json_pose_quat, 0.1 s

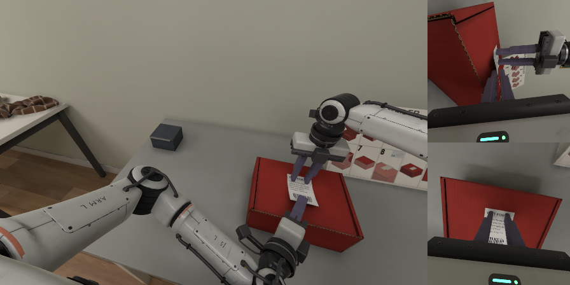R 561 -139 132, 0 0 -100, 6 -100 0, 30. L 462 -134 141, 92 -35 -20, 21 -1 98, 8. Base. Head 18 42. Camera 149 26 593, 71 23 -67, 31 -95 0
{"right": {"position": [0.561, -0.139, 0.132], "rotation": [0.000, -1.000, -0.031, 0.000], "gripper": 0.030}, "left": {"position": [0.462, -0.134, 0.141], "rotation": [0.533, 0.621, 0.462, 0.342], "gripper": 0.008}, "base": [0.000, 0.000, 0.000], "head": [0.314, 0.732]}

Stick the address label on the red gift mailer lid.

{"right": {"position": [0.561, -0.139, 0.129], "rotation": [0.001, -1.000, -0.031, 0.001]}, "left": {"position": [0.450, -0.129, 0.143], "rotation": [0.532, 0.621, 0.463, 0.342], "gripper": 0.009}}
